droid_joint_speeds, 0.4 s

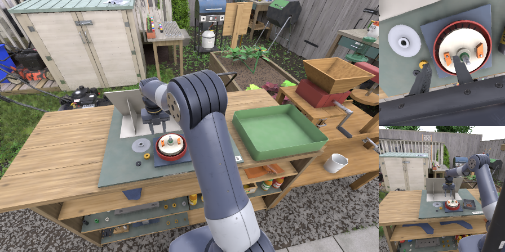R joints -17 43 66 0 71 18, 568 160 143, 0 0 -100, -1 -100 0, 42. Torso joints 531. Base. Camera 21 136 690, 70 -15 -70, -22 -98 0

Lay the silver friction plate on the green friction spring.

[-0.26, 0.50, -0.57, 0.00, 0.06, 0.26, 0.62, 0.000, 0.000, 0.000, 0.000]
